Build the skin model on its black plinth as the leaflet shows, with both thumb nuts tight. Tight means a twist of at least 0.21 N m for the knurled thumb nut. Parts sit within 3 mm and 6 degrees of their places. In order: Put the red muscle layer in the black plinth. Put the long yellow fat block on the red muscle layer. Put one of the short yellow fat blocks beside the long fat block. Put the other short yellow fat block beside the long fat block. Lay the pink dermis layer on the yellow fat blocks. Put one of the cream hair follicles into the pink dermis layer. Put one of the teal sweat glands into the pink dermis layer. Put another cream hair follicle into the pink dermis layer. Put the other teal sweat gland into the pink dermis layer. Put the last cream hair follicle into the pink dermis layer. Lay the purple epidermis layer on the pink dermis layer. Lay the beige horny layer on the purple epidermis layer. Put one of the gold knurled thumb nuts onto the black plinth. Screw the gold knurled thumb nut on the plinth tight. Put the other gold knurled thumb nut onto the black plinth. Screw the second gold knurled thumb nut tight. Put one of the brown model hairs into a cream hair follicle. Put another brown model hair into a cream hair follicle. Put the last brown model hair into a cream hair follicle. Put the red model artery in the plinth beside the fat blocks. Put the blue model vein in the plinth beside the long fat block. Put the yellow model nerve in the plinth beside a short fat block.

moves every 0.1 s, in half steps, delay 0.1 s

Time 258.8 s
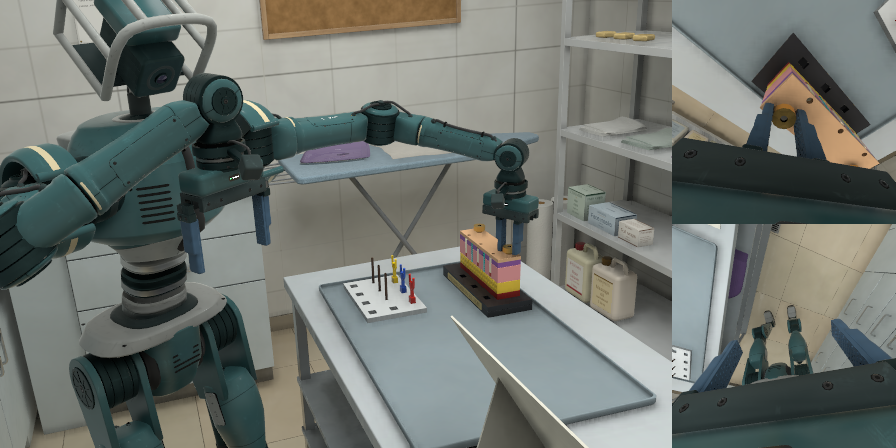C519 R462589473500600501435500424110e404566437 L590649606499600502429498570026e523578635

L500500500500520500500
L500500500500526500500
L500500500500526500500
L500500500500518500500
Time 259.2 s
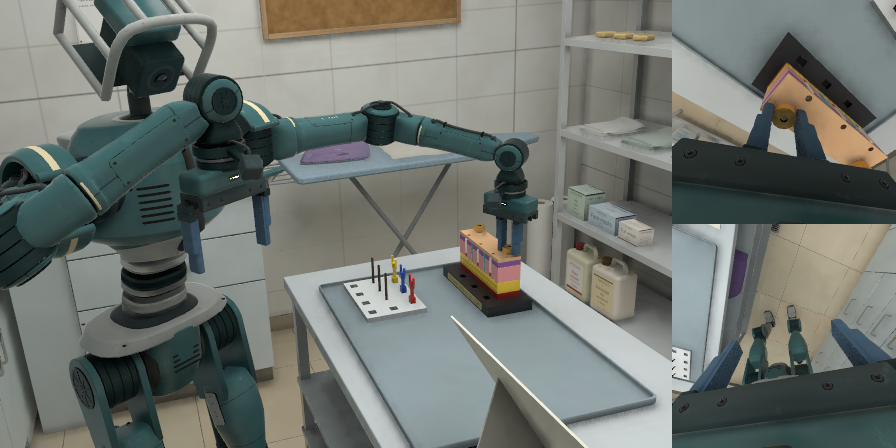C519 R462589473500600501435500424110e404566437 L590649606499600502438498578026e523578635

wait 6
L500502500
hold
hold
L500502500501518502500
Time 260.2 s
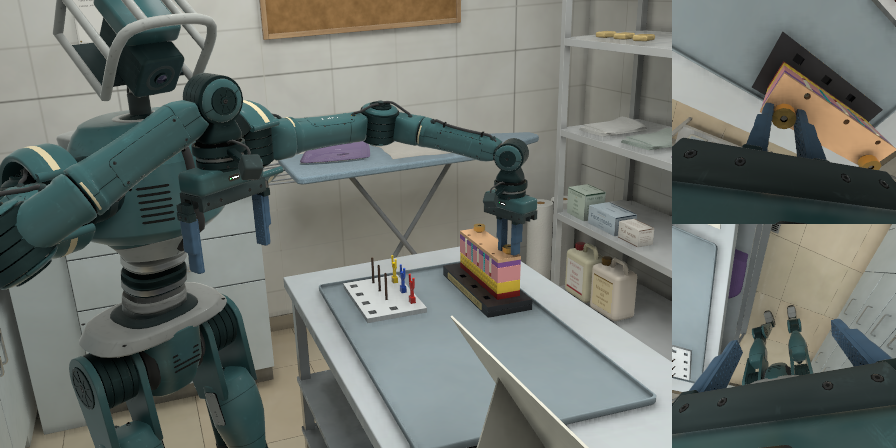C519 R462589473500600501435500424110e404566438 L590649606499600502444498583026e523578635

L500502500501534502500
L500502500501542502500
L500502500501540502500
L500502500500526500500
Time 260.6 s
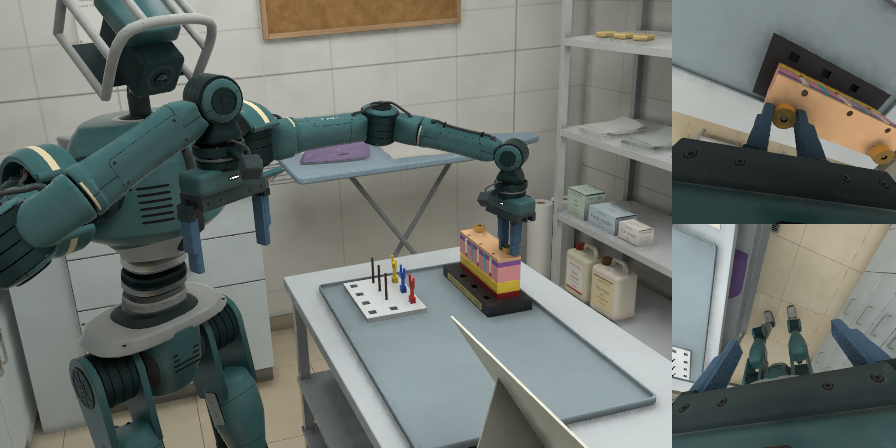C519 R462589473500600501435500424110e404566437 L590649606499600502460498592026e523578635

hold
hold
L500500500501512502500
L500500500501520502500
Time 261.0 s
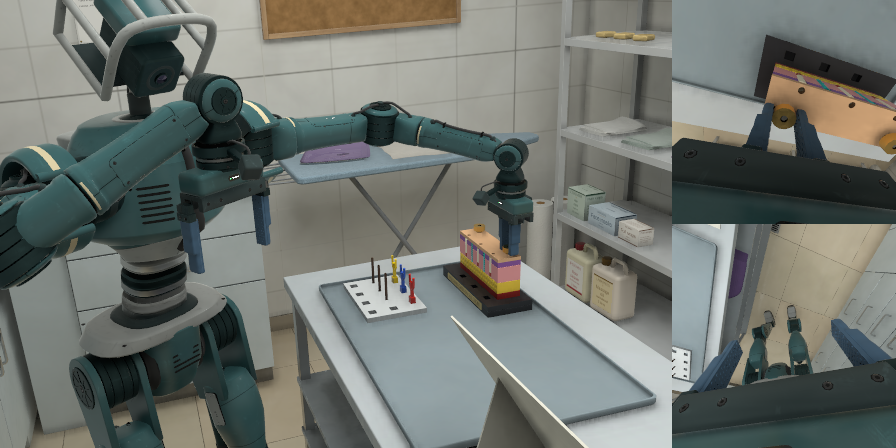C519 R462589473500600501435500424110e404566437 L590649606500600502470498595027e523578635

L500500500501522502500
L500500500500522500500
L500500500500514500500
hold
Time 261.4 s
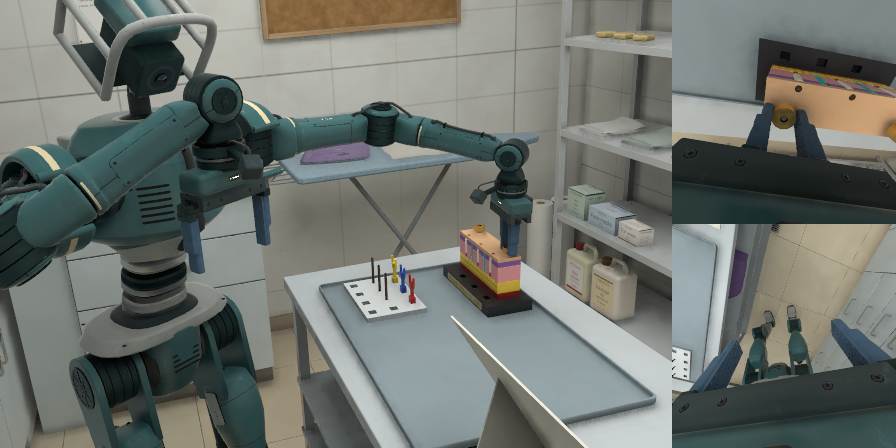C519 R462589473500600501435500424110e404566438 L590649606499600502484498599027e523578635

hold
L500500500500502500514
L500500500500502500513
hold
